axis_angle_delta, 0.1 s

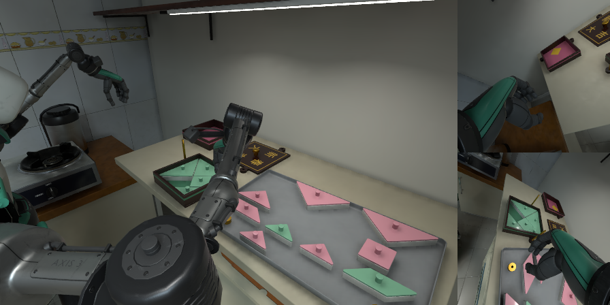R 540 -192 154, -1 1 -100, 46 89 0, 24, tips 15 27 124, 24 66 126, 6 66 126, -9 40 66, -22 39 60. L 533 425 245, 1 -1 -100, -99 -16 -1, 36, tips 15 -22 125, 21 -72 126, 4 -73 125, -12 -73 122, -27 -75 109. Base. Camera 156 -640 529, 60 66 -46, 73 -68 -3

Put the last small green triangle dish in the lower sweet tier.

right position: 2.7 -6.0 -3.1; rotation: -0.03 -0.02 -1.00 18.5; gripper: 2.4; thumb: 0.0 0.0 0.0; index: 0.0 0.0 0.0; middle: 0.0 0.0 0.0; ring: 0.0 0.0 0.0; little: 0.0 0.0 0.0
left position: 0.0 0.0 0.0; gripper: 3.6; thumb: 0.0 0.0 0.0; middle: 0.0 0.0 0.0; ring: 0.0 0.0 0.0; little: 0.0 0.0 0.0
base: 0.0 0.0 0.0
